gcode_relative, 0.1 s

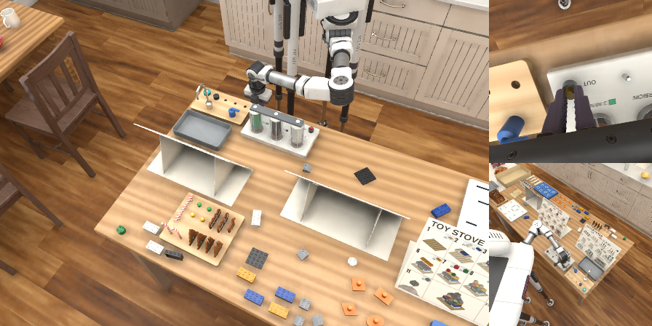R 333 -371 902, 0 0 -100, 64 77 0, 11. Base. Camera 1521 -589 2249, -56 6 -82, 21 97 -8

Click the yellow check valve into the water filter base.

G91 G1 X0.0 Y0.0 Z0.0 A0.0 B0.0 C0.0 S28.5
